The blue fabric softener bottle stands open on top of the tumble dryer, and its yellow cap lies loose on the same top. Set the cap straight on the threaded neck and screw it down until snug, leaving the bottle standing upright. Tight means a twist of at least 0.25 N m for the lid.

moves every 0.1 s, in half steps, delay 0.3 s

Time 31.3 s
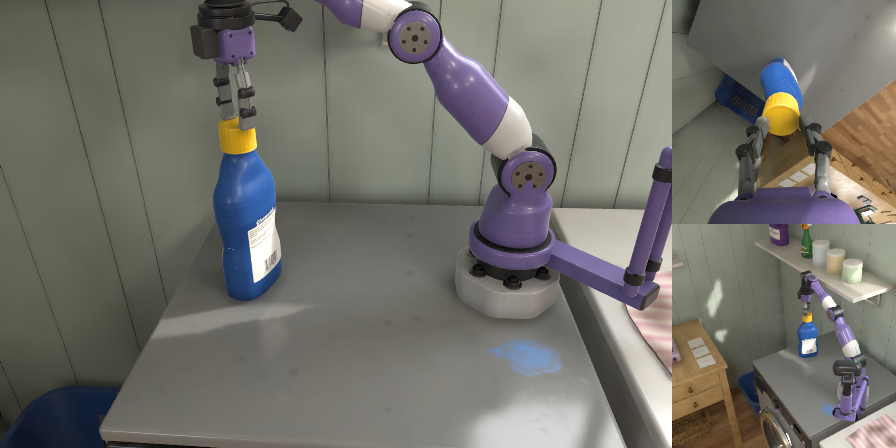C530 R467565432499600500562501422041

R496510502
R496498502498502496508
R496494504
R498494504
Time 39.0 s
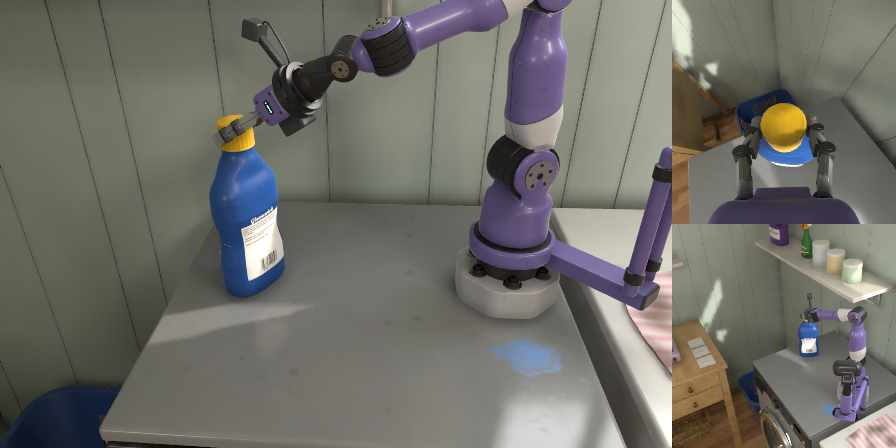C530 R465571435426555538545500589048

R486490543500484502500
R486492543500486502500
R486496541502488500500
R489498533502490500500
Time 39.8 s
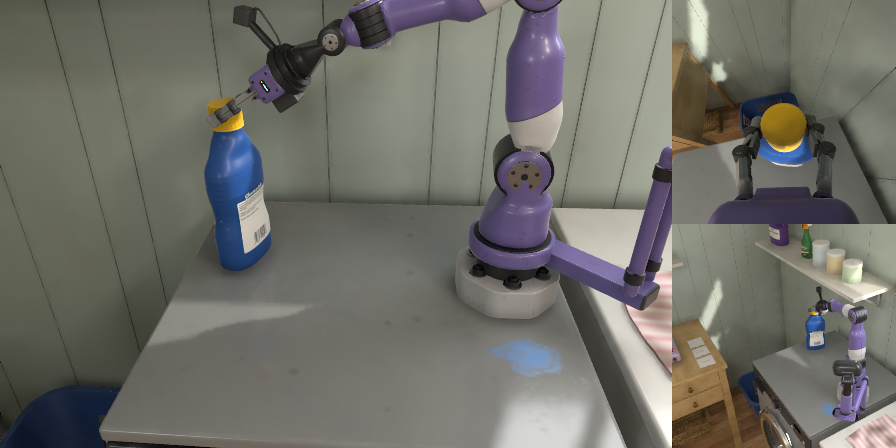C530 R459570451420555524529500596048

hold
R502496500
hold
R500496500
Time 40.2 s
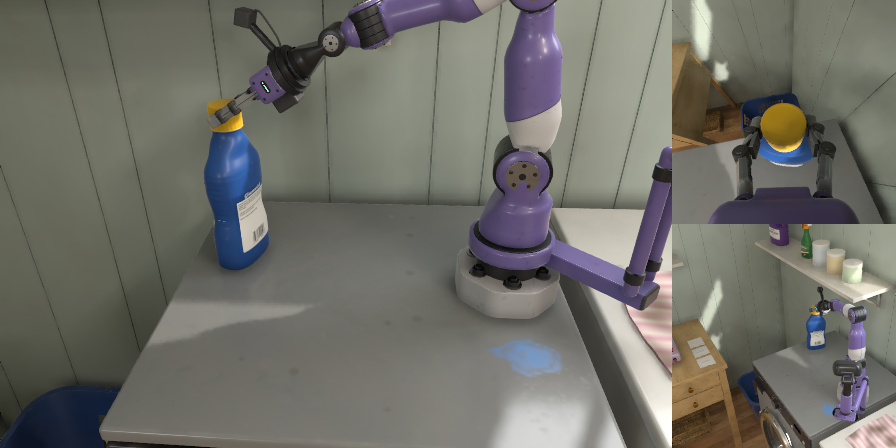C530 R458571453419554522526500597048

hold
hold
R500500500500500500519
hold
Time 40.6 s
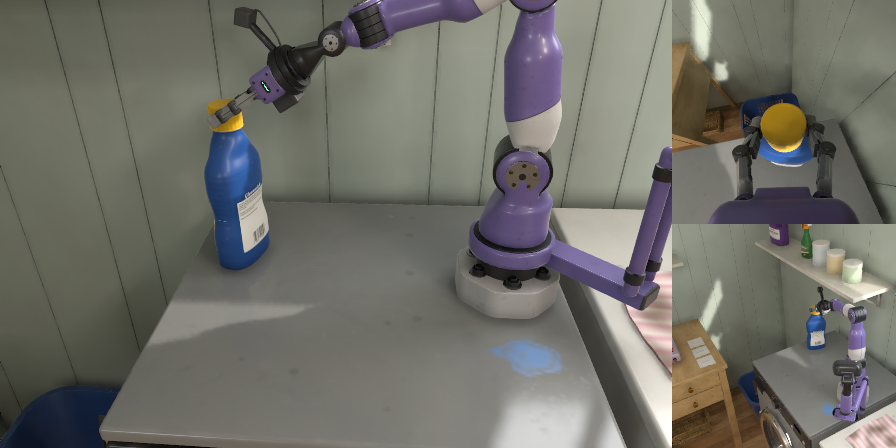C530 R459571453419554522526500597048

hold
hold
hold
hold
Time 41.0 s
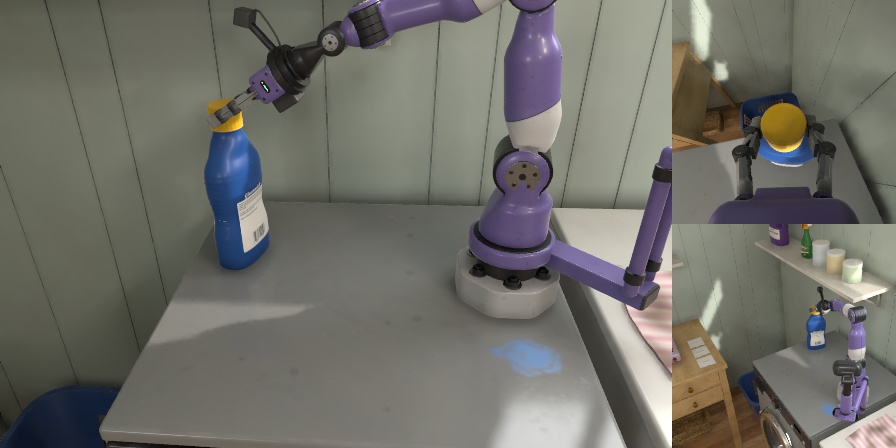C530 R458571453419554522526500597052

R508500497500500500515
R529496492
R550490482
R565484469500496500500
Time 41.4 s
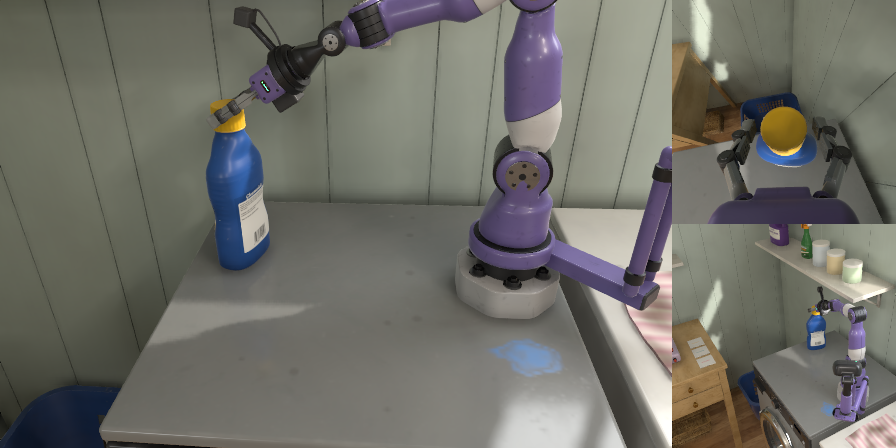C530 R459571453419554522526500597070

R568482456500492500500
R561484443500486500500
R547488444500484498500
R530494454500488498500
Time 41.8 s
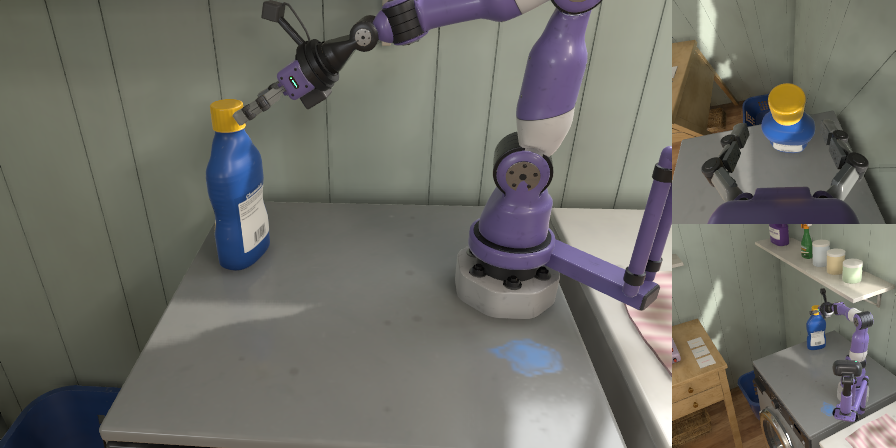C530 R470568448418554520524500597082

R517498469498492498500
hold
R500500496500498500500
hold
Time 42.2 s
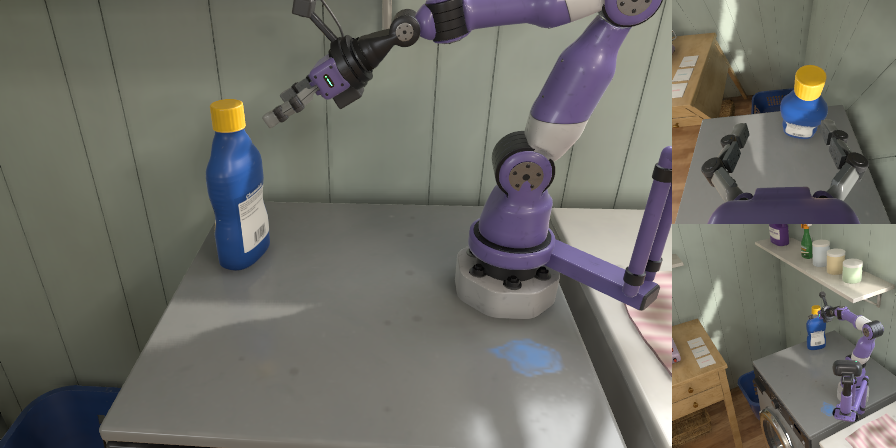C530 R480566438417554513515500599082

hold
hold
hold
hold
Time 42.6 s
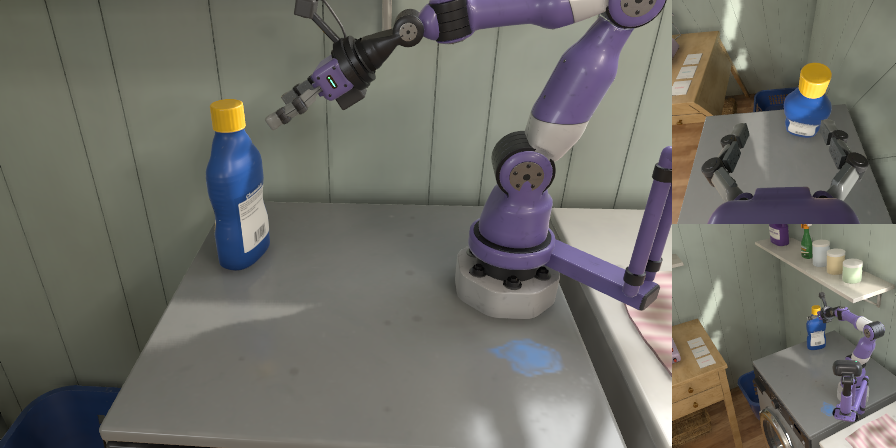C530 R480566437417554512514500599082

hold
hold
hold
hold
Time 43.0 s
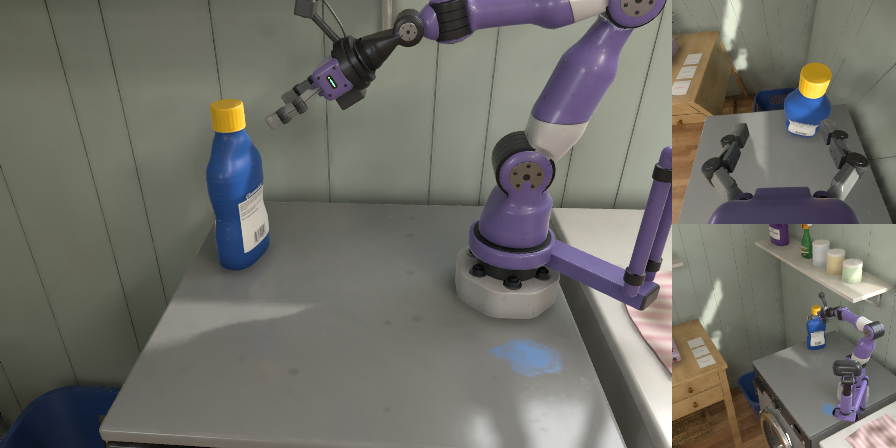C530 R480566437417554512514500599082

hold
hold
hold
hold
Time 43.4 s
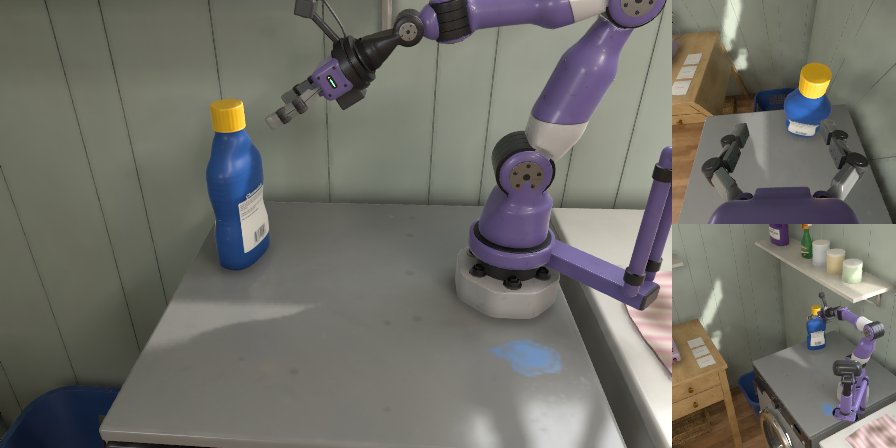C530 R480566437417554512514500599082

hold
hold
hold
hold
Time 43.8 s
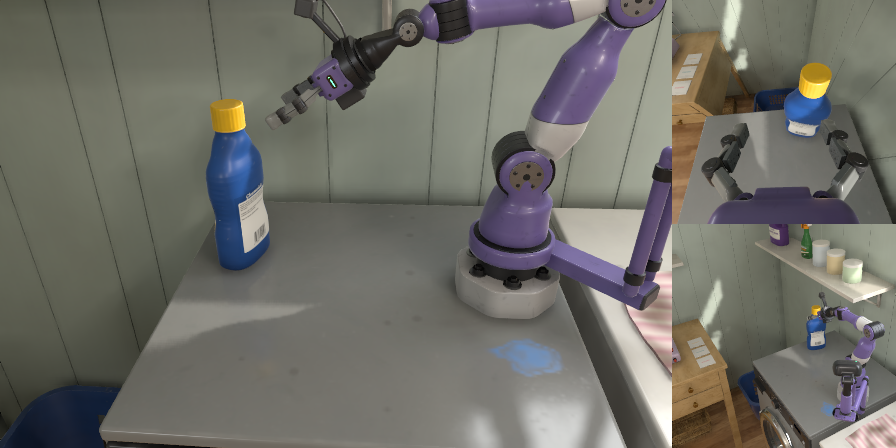C530 R480566437417554512514500599082

done
